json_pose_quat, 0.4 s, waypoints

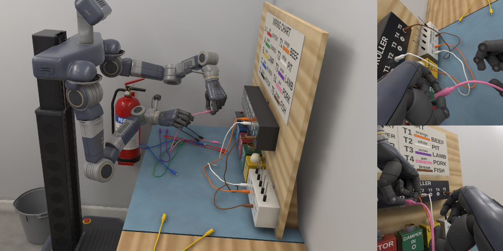R 485 -71 193, 93 3 -36, 29 -67 68, 11, tips 18 28 107, 18 66 108, 6 44 74, -10 41 66, -22 39 60. L 559 -35 224, -1 3 -100, -39 92 4, 0, tips 19 -36 105, 19 -57 107, 7 -45 63, -10 -43 56, -22 -42 51. Base. Camera 469 -1408 786, 0 91 -41, 100 3 7
{"right": {"position": [0.485, -0.071, 0.193], "rotation": [0.217, 0.752, 0.341, 0.520], "gripper": 0.011, "thumb": [0.018, 0.028, 0.107], "index": [0.018, 0.066, 0.108], "middle": [0.006, 0.044, 0.074], "ring": [-0.010, 0.041, 0.066], "little": [-0.022, 0.039, 0.060]}, "left": {"position": [0.559, -0.035, 0.224], "rotation": [0.004, 0.198, -0.980, -0.018], "gripper": 0.000, "thumb": [0.019, -0.036, 0.105], "index": [0.019, -0.057, 0.107], "middle": [0.007, -0.045, 0.063], "ring": [-0.010, -0.043, 0.056], "little": [-0.022, -0.042, 0.051]}, "base": [0.000, 0.000, 0.000]}

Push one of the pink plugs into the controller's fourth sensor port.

{"right": {"position": [0.485, -0.072, 0.193], "thumb": [0.018, 0.029, 0.107], "ring": [-0.010, 0.041, 0.065]}, "left": {"position": [0.563, -0.060, 0.165], "rotation": [0.002, 0.199, -0.980, -0.017], "gripper": 0.001, "thumb": [0.019, -0.049, 0.098], "index": [0.022, -0.042, 0.098], "middle": [0.007, -0.044, 0.063], "ring": [-0.011, -0.043, 0.055], "little": [-0.021, -0.041, 0.051]}}
